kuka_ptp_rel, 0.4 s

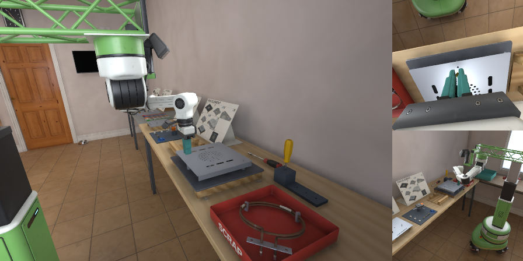R joints -92 77 99 139 -75 -94 -48, 556 102 137, 0 0 -100, -1 100 0, 8. Torso joints 455. Base. Camera 291 -669 479, 36 89 -29, 92 -39 -5

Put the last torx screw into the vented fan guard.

PTP_REL {A1 0.03, A2 -0.17, A3 0.31, A4 -0.06, A5 0.34, A6 0.08, A7 -0.02}
GRIP(0.2)
